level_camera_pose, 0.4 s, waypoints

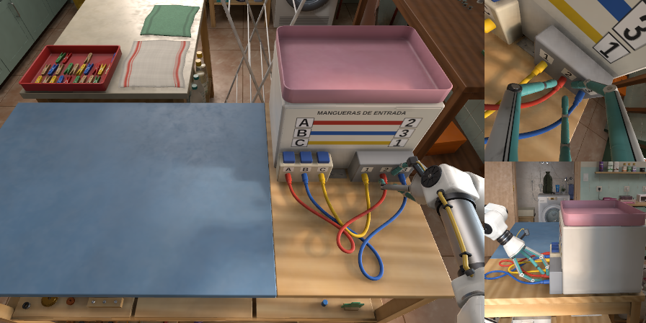R 434 720 485, -6 76 65, 99 -4 14, 33, tips 0 -27 200, 17 10 198, -19 11 199. Camera 771, 0 79 61, 100 0 0
R609680371494576565599496514033t500500500i500500500m500500500

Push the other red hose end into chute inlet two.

R609669364494575566599495514051t500497500i513507502m491506500
